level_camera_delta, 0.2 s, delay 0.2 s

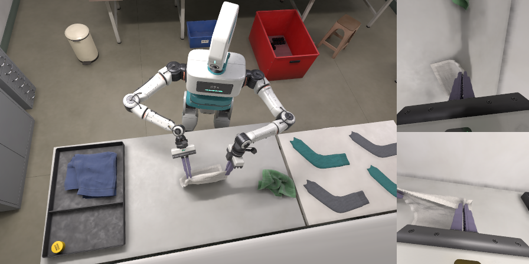R 32 1275 372, 24 54 -81, -97 7 -24, 4. L 246 1267 395, -15 93 -34, 19 -31 -93, 3. Base. Camera 1429, 6 89 45, 100 -7 0

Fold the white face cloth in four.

R505524468499499500496 L505524468499500500497
